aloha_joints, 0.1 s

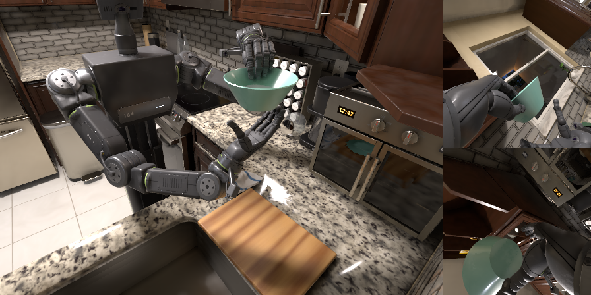R joints 49 -9 -30 58 163 -55 65, 598 86 404, -1 0 100, 16 99 0, 81, tips 12 -26 94, 18 104 95, 3 105 95, -11 105 92, -25 101 75. L joints 61 35 -19 120 55 -66 17, 544 118 466, 63 -43 -64, -50 42 -76, 0, tips 14 -34 104, 18 -46 106, 4 -46 105, -10 -50 102, -22 -56 91. Torso joints 817. Camera 915 -245 628, -66 49 -57, 59 80 1
[1.067, 0.618, -0.324, 2.093, 0.959, -1.155, 0.288, 0.00, 0.014, -0.034, 0.104, 0.018, -0.046, 0.106, 0.004, -0.046, 0.105, -0.010, -0.050, 0.102, -0.022, -0.056, 0.091, 0.859, -0.149, -0.525, 1.009, 2.849, -0.962, 1.127, 1.00, 0.012, -0.026, 0.094, 0.018, 0.104, 0.095, 0.003, 0.105, 0.095, -0.011, 0.105, 0.092, -0.025, 0.101, 0.075, 0.817]

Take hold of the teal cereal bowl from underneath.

[1.065, 0.618, -0.322, 2.096, 0.957, -1.151, 0.289, 0.00, 0.013, -0.067, 0.084, 0.016, -0.023, 0.093, 0.004, -0.036, 0.100, -0.010, -0.047, 0.101, -0.022, -0.055, 0.091, 0.884, -0.147, -0.521, 1.051, 2.841, -0.911, 1.155, 1.00, 0.012, -0.023, 0.096, 0.018, 0.100, 0.097, 0.003, 0.102, 0.096, -0.011, 0.106, 0.092, -0.025, 0.101, 0.075, 0.817]
